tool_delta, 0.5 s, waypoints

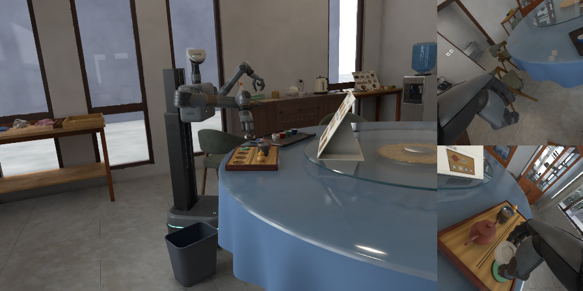R 145 348 1683, 0 100 0, -3 0 -100, 50, tips 17 12 124, 27 79 125, 6 78 125, -13 42 57. L 316 166 2614, -1 100 0, -98 -1 18, 22, tips 17 -28 123, 25 -66 125, 6 -66 124, -13 -40 67. Base. Camera 1212, -2 23 97, 100 7 0

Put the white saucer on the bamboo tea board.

R459571527500499533485t501513499i499493499m500494498r500499501 L500500500500500500501t500501500i500500500m500500500r500500500 B500500500
